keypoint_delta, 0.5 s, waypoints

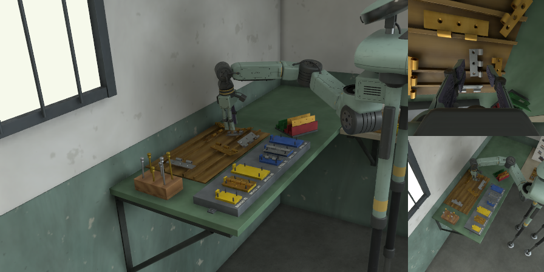R 80 698 1822, 11 99 10, 45 -14 88, 46. Base. Camera 768, -2 38 92, 100 6 0

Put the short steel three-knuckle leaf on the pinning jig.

R503540504500500502498499503 B500500500
